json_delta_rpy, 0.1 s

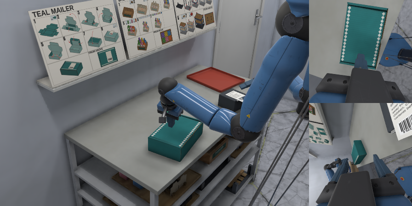R 390 -313 163, 65 65 -39, -13 -42 -90, 76. L 516 129 147, 14 -33 -93, -98 -15 -9, 0. Base. Camera -114 1022 840, 55 -68 -48, -78 -63 0

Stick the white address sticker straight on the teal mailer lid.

{"right": {"position": {"x": -6.3, "y": -19.9, "z": 1.1}, "rotation": {"roll": 4.5, "pitch": 2.8, "yaw": -6.3}}, "left": {"position": {"x": 2.4, "y": 1.5, "z": 3.1}, "rotation": {"roll": 0.7, "pitch": -1.2, "yaw": 0.2}}}
